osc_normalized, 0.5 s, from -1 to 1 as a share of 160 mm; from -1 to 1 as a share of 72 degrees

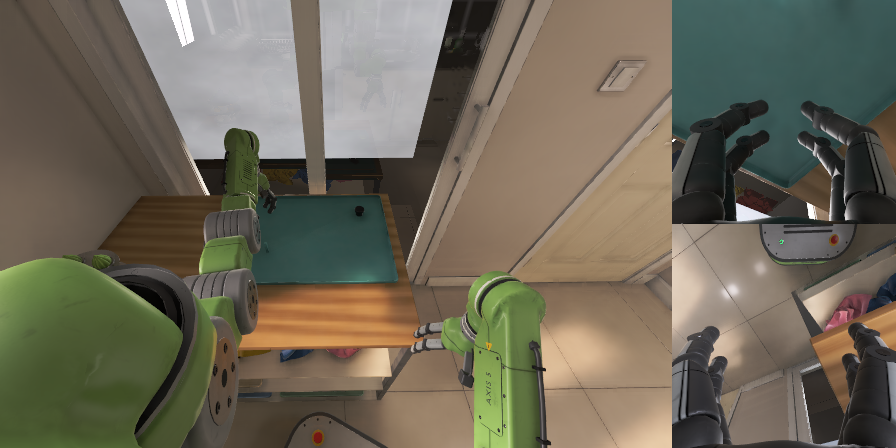R 369 -119 59, 0 0 -100, 0 100 0, 126, tips 18 -74 147, 18 74 147, -18 74 147, -18 -74 147. L 579 549 61, -1 0 -100, -88 47 1, 32, tips 18 24 147, 18 -24 146, -18 -24 146, -18 24 147. Base. Head 25 46. Camera 106 36 659, 63 29 -72, 42 -91 0

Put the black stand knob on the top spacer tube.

[0.003, -0.003, -0.001, 0.000, 0.000, 0.000, -1.00, 0.000, 0.000, 0.000, 0.000, 0.000, 0.000, 0.000, 0.000, 0.000, 0.000, 0.000, 0.000, 0.004, -0.002, -0.001, 0.000, 0.000, 0.000, 0.49, 0.000, 0.000, 0.000, 0.000, 0.000, 0.000, 0.000, 0.000, 0.000, 0.000, 0.000, 0.000, 0.088, -0.157, -0.128, 0.000, 0.000]
